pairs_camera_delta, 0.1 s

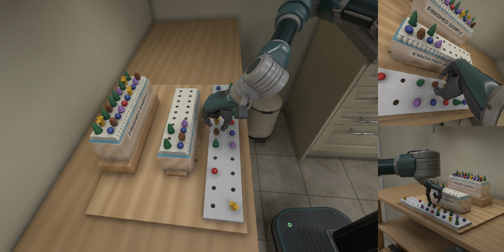R 85 -2 588, 9 65 75, -88 -30 36, 15, tips 15 26 124, 15 68 126, 7 44 74, -10 40 66, -21 39 59. Camera 518, -10 -65 -75

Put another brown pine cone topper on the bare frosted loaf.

position x=+1 y=+9 z=+11 thumb thumb_x=+0 thumb_y=-1 thumb_z=+0 index index_x=+0 index_y=+0 index_z=+0 middle middle_x=+0 middle_y=+0 middle_z=+0 ring ring_x=+0 ring_y=+0 ring_z=+0 little little_x=+0 little_y=+0 little_z=-1
